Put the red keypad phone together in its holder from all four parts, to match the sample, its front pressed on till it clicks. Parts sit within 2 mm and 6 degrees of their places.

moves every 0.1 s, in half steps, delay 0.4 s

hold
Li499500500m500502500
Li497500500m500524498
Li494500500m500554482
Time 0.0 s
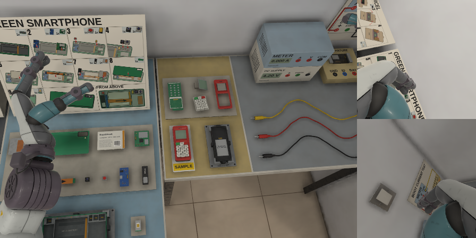C564 R608608367456534583589527537119t521486652i530630654m506630655e705601263 L443640348557487581581492442119t521513652i530370654m506370654e393706202

Li493500499m502567454
Lm503549448
Lm502522462
hold
Lm500502492
Li499501500m500501494
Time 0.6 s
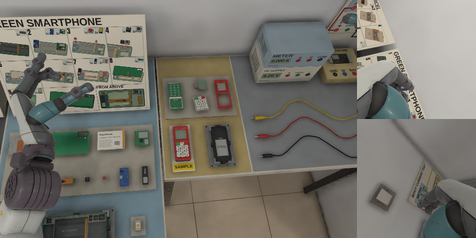C564 R608608367456534583589527537119t521486652i530630654m506630655e705601263 L443640348557487581581492442090t521514652i523373654m507434624e393706202

L507502504496502503500t500497501i499504500
L516504508492506507500t500493501i500507500
L529504518482514513500t500490501i500507499
L540504523474520520500t500489501i500507499
L544504523467524523500t500490500i500507499e456396531
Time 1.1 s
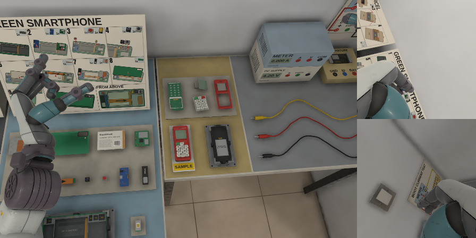C564 R608608367456534583589527537119t521486652i530630654m506630655e705601263 L443640348557488581581492442082t521514652i522377655m508446594e393706202

L544504523466526523500t500489500i500508500e478440554
L545502521465530520500t500489500i500510496e495472574
L542498515462534516500t500490499i501511491e495468574
L539494507461536514500t500490493i502510485
L540500496456528511500t502489486i503509484
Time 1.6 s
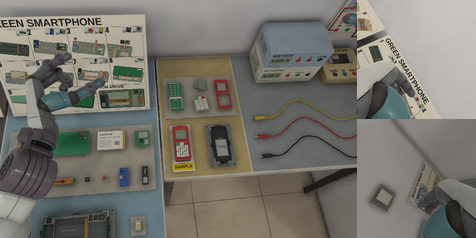C564 R608608367456534583589527537119t521486652i530630654m506630655e705600263 L452642353568512572573491432061t522499653i522389655m508446593e384687206

L548514487448518509500t502490483i501503492
L559536490445502514500t501495489i501503495
L571554503449486525500t500495492
L581566518455474533500t500497500i501503499m500500499
L584568526460468538500t500501501i500501500m500499500
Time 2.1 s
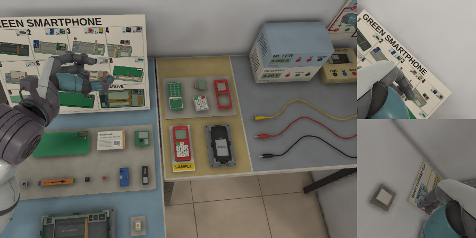C564 R608608367456534583589526537119t521486652i530630654m506630655e705601263 L464644354580541543556472422034t523481644i524407637m508446593e383679225

L584568529461466540500t501499499e582466667
L585568531461466540500t501495498i501505498m500500499e585442656
L578562532467470537500t500501499i500499500m500500499e581420630
L567554531472474533500t500501499m501500500e569402604
L560548527475476530500t500502499i499497501m500500501e564384585
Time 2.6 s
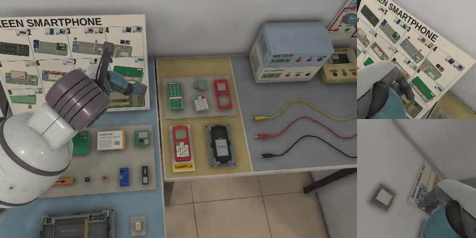C564 R608608367456535583589526536119t521486652i530630654m506630655e705600263 L481661356561572533575459448028t524476636i525409635m508446593e393674258

L560550527473476529500m500500501e578368584
L565554532473472531500e601364587
L566558534473472531500e619372583
L564552533473474529500e632394576
Re502504501 L553544528477476526500e626420562
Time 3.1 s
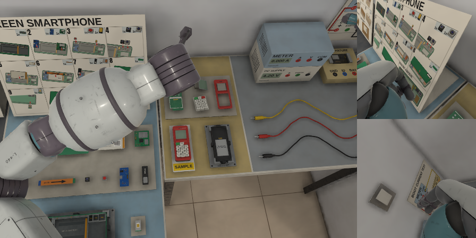C564 R608608367456534583589526536119t521486652i530630654m506630655e705600263 L498676363530593522594474479028t524475634i525409635m508446593e412654289

L539536520483482520500e602446542
L524520515489490512500e568464525
L511510506495496504500e531482510
hold
hold
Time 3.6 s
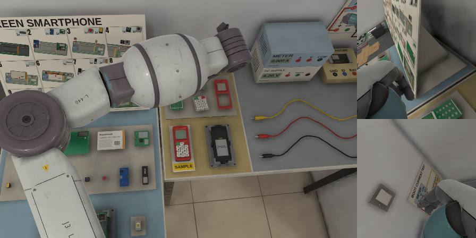C564 R608608367456535583589527536119t521486652i530630654m506630655e705600263 L512690370503600503600497506028t524475633i525409635m508446593e441625308

hold
L494526508e504490500
L485550515499500497500e510476498
L481564519e517466498
L481564515499500497500e519470499
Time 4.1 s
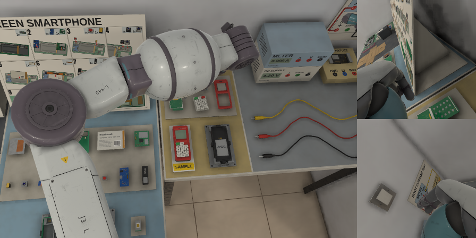C564 R608608367456534583589527537119t521486652i530630654m506630655e705602263 L514692371499600500600501509028t524475633i525409635m508446593e450620312

L487546511e513484500
L495536504e507502504
L498528499e502516505
L500514500
L501508498
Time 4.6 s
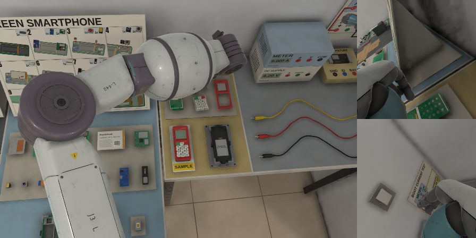C564 R608608367456534583589527537119t521486652i530630654m506630655e705601263 L511705375501600499600499509028t524475633i525409635m508446593e454615311

L500500500
hold
hold
Lt500496500i501504500
Lt500495500i501505500
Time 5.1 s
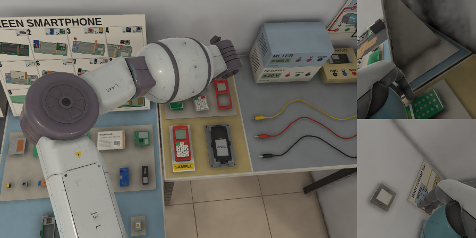C564 R608608367456534583589527537119t521486652i530630654m506630655e705601263 L510710375501600499600499509028t524475633i525409635m508446593e454616312

Lt500495500i501505500
Lt500497500i501505500
Lt500498500i500505500
Lt500499499i500503499m500500499
L500498500m500500497
L500492500t500496499i500504499m500500496
L503478499500506500500t500496499m500500496
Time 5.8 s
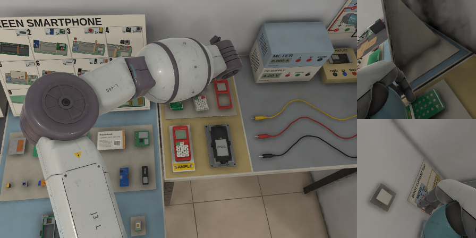C564 R608608367456534583589527537119t521486652i530630654m506630655e705601263 L510710375501600499600499509020t524471634i526414635m508446593e454616312

L505462498500514500500i501504499
L509454496501526503500
L513458493501540503500e490456481
L516468490501552503500
L520480488501560503500
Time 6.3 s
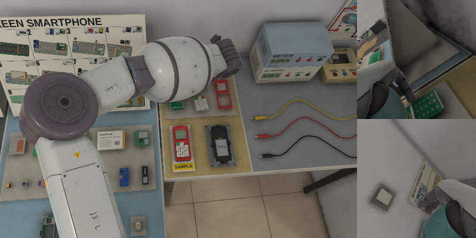C564 R608608367456534583589527537119t521486652i530630654m506630655e705601263 L510708375501600499600499507020t524470634i525416636m508445589e454615312

L521492486501564503500
L524496485499566502500e471480478
L524498485499566502500e467482476
L527500483499566502500e466484475
L526502480497568501500e461492475
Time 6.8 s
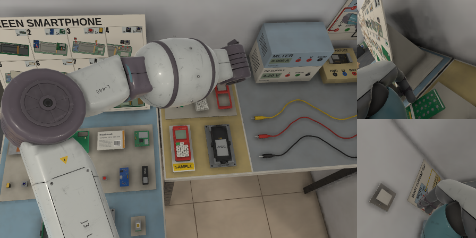C564 R608608367456534583589527537119t521486652i530630654m506630655e705601263 L514699373499600500595501470019t524470634i526415636m508445588e451606307

L526500480496568500500e458494473
L526498480496566500500e455502474
L527500478496566500500e453506473
L527500478495566497500e452504470
L528500476493568496500e454508471
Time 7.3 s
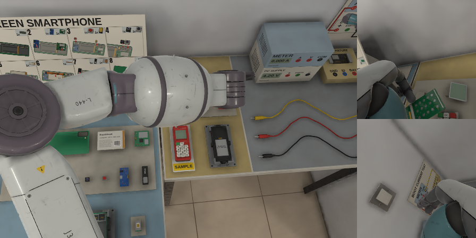C564 R608608367455534583589527537119t521486652i530630654m506630655e705601263 L520699369495600500562503422019t524470634i526415636m508445588e443602302

L529500475491568495500e453514473
L529504470491566495500e456518477
L527504469492566494500e462516478
L527506469492566494500
L528506467493566492500
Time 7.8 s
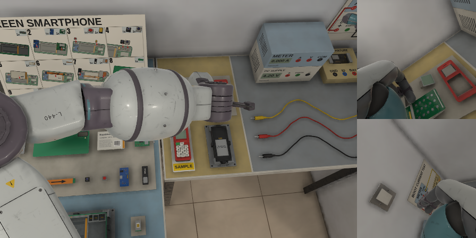C564 R608608367455534583589527537119t521486652i530630654m506630655e705601263 L527698363493600499507499400019t524470634i526415636m508446588e433602295

L528506465494566490500e471526487
L528506460496566491500e473528491
L527506458498566490500e478536495
L528508456499566488500e474550498
L524508454502566488500
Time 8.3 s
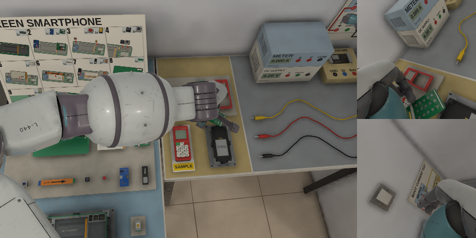C564 R608608367456534583589527537119t521486652i530630654m506630655e705601263 L535699355494600496450494414019t524470634i526415636m508446588e424606291

L522506453506562489500
L520506454509556491500
L516506461512544490500e481550497
L511504470514532491500
L506502480513518493500
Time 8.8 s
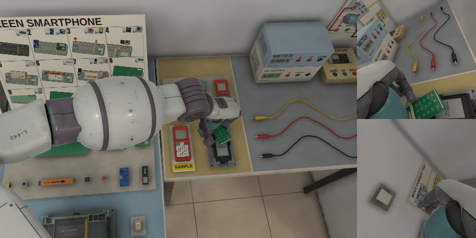C564 R608608367456534583589527537119t521486652i530630654m506630655e705601263 L542701344499600499410499456019t524470634i526415636m508446588e418616289

L502502492506508497500
hold
hold
hold
L499508502501498498500
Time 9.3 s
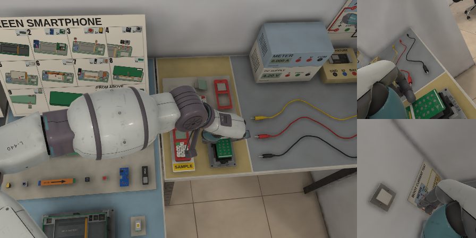C564 R608608367456534583589527537119t521486652i530630654m506630655e705601263 L546702335507599510401508491019t524470634i526415636m508445588e413627288

L501516503504498497500
L499518502
L499512502
L496506498
L497504494501498503500
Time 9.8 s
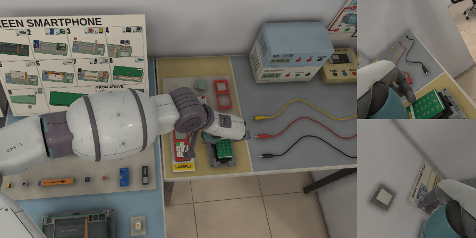C564 R608608367456534583589527537119t521486652i530630654m506630655e705601263 L546702335508599511401509492019t524470634i526415636m508446588e413628288

L500502496500498509500
L503502499500498518500e528462519
L504502502499500515500
hold
hold
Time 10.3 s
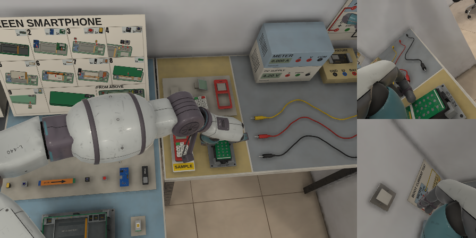C564 R608608367456534583589527537119t521486652i530630654m506630655e705601263 L545705335508599512401509491019t524470634i526415636m508446588e412629288

L498500499
Lt501498499i500503499
Lt500499500i500501500
Lt500501500i500499500
hold
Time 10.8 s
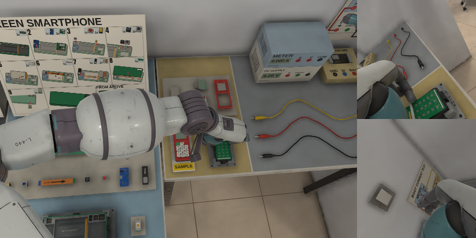C564 R608608367456534583589527537119t521486652i530630654m506630655e705601263 L545706335500599512400501490019t524470634i526415636m508446588e417624291

Lt500502500i500498500
Li500498500
Lt500504500i500496500
Lt500503500i499495500
Lt500502500m500500501
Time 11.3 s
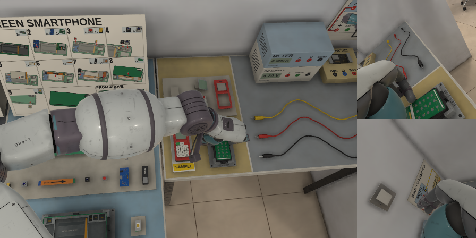C564 R608608367456534583589527537119t521486652i530630654m506630655e705601263 L545706335500599512400501490020t524471634i526415636m508445588e417624291

Li499499500m500500503
Lt500499500m500500504
hold
Lm500500502
hold
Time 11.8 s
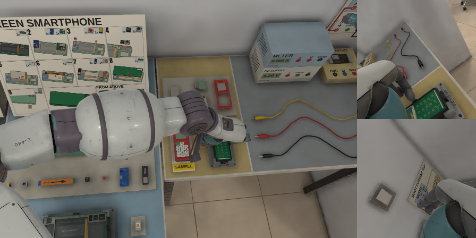C564 R608608367456534583589527537119t521486652i530630654m506630655e705601263 L545706335500599512400501490027t524475634i525409636m508446588e417624291

Lm500500501
Lt500498500i500502500
L500496500t500498499i500502499
L499488502t501495498i501506498m500500498
Re500502500 L494478515498498499500t500500499i500501500m500500501e499488497
L488470532496496500500t500497499i500504499m500500498
L479472557493494501500t500501501i500498501m500500501
L471480577493494501500e503512506
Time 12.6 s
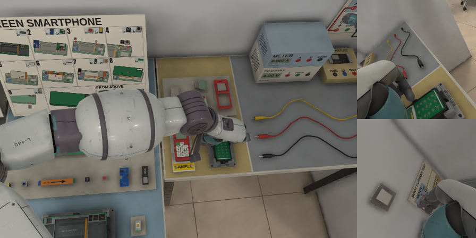C564 R608608367456534583589527537119t521486652i530630654m506630655e705601263 L545706335500599512400501490024t524473634i525411635m508446593e417624291

L463494596493494501500e509522514
L461500604493494501500e513526518
L462508598493492501500e519532524
L469512585493492501500e518524521
L477516560495494502500e518518518
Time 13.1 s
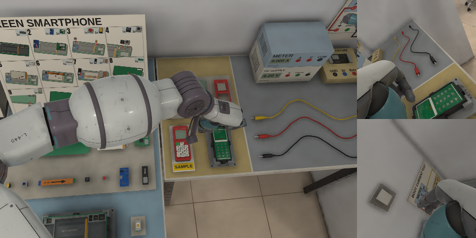C564 R608608367456534583589527537119t521486652i530630654m506630655e705601263 L541699345499600508401500487021t524471633i525413635m508446592e417624291

L485510542497496501500e515512515
L494504520e506502505
L497502505500498500500e502498501
L500500500e500500500
L500500500
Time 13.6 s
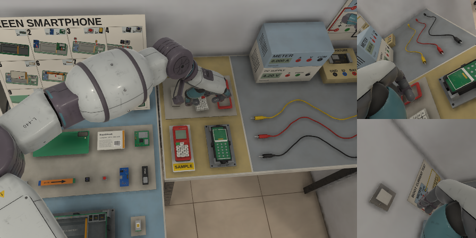C564 R608608367456534583589527537119t521486652i530630654m506630655e705601263 L533701368499600501402499481022t524471633i525412635m508446593e421631296

L500504500
L497508501
L496518500501500498500
L497526501
L499526502
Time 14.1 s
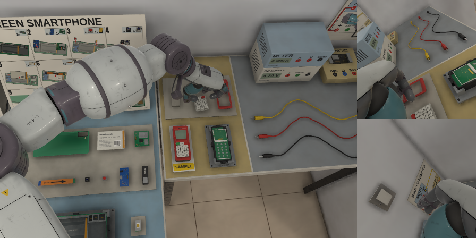C564 R608608367456534583589527537119t521486652i530630654m506630655e705601263 L532702370499600500402499480022t524471633i525412635m508446593e421632296

L500522500
L500516500
hold
hold
hold
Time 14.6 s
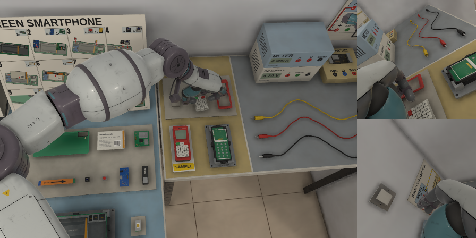C564 R608608367456534583589527537119t521486652i530630654m506630655e705601263 L531706371500600500402500480022t524471633i525412635m508446593e421635296

L500502500
hold
hold
hold
Lt500498500i500502500
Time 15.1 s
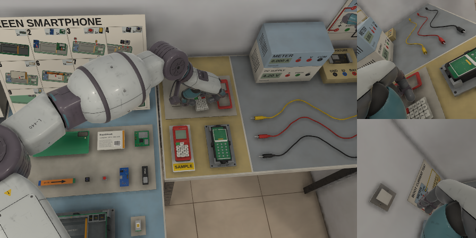C564 R608608367456534583589527537119t521486652i530630654m506630655e705601263 L531708371500600500402500480022t524471633i525412635m508446593e421636296

Lt500495500i500505500
hold
Li501505500
Li501505500
Lt500501499i500502499
Lt501496498i501506497m500500497
Lt501491496i501509495m500501496
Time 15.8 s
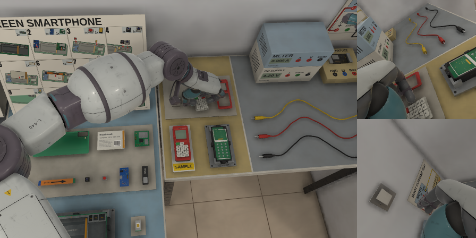C564 R608608367456534583589527537119t521486652i530630654m506630655e705601263 L531709371500600501402500480016t524468633i525416635m508446593e421636297

Lt501490496
L500494500t501488496i502511496m500500496e502494501
L501488498m500500496e499486497
L505472487501502498500m500500496e493482492
L510462472501504498500m500500496e487480486
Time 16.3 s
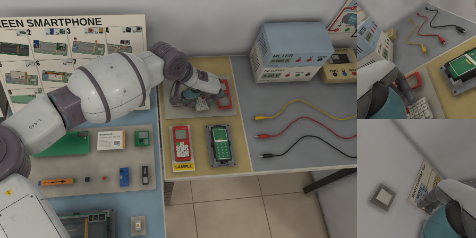C564 R608608367456534583589527537119t521486652i530630654m506630655e705601263 L531709371500600501402500480016t525468633i526418635m508446590e421636297

L518462448502506496500e482478482
L524468433502506496500m501500496
L529480418502506496500
L532490409503506495500m500499497e480484478
L533498407503506495500e482482479
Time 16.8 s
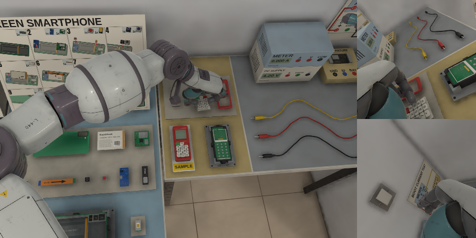C564 R608608367456534583589527537119t521486652i530630654m506630655e705601263 L532704368501600501402501481016t525468634i526418635m508446584e420633295

L532504409503506495500e486488484
L531512415502506496500m500499499e489494487
L525516427502506496500e491498491
L519514447502506496500e494500495
L512516464500504496500e496510498
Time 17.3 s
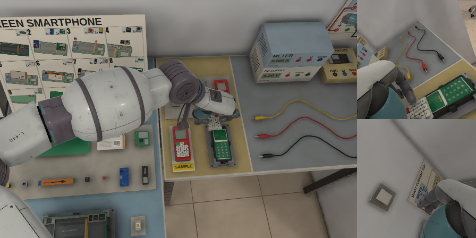C564 R608608367455534583589527537119t521486652i530630654m506630655e705601263 L540699347504600504401504487016t525468634i526418635m509445580e415628290

L507506483
hold
L501498498
hold
hold
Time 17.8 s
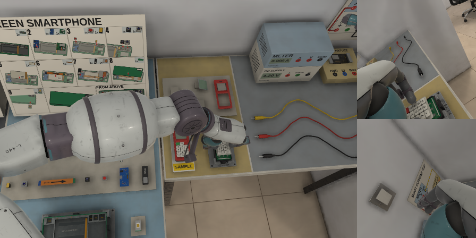C564 R608608367456534583589527537119t521486652i530630654m506630655e705601263 L546703331507600506401508491016t525468634i526418635m509444579e413627288

L499508502498500504500
L499514502499498506500
L502512501
L500506500
L496504498
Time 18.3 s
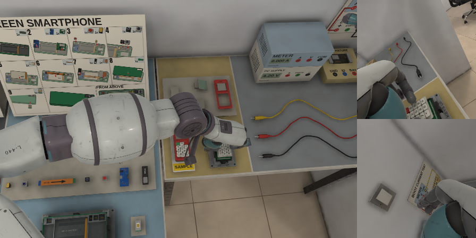C564 R608608367456534583589527537119t521486652i530630654m506630655e705601263 L546703330508599506401508491016t525468634i526418635m509444579e413627288

L496502495499500502500
L499502497496500507500
L502504501492500511500
L504504502493500510500
hold
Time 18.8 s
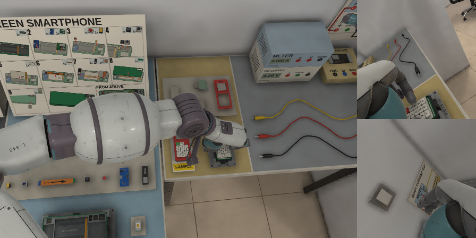C564 R608608367456534583589527537119t521486652i530630654m506630655e705601263 L546705330505600506401506491016t525468634i526418635m509444579e414627289

hold
hold
hold
hold
Lt500495498i500505498
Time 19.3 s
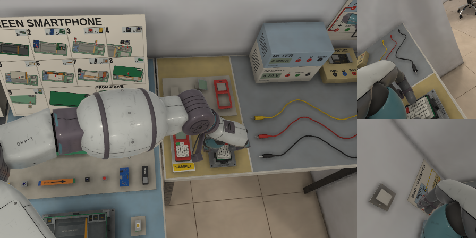C564 R608608367456534583589527537119t521486652i530630654m506630655e705601263 L546706330499600501400499490016t525468634i526418636m509444579e417625291

Lt500501500i500500501
Li500499500
hold
Lt500502500i500497499m500500501
Lt500504500i499495500m500501507
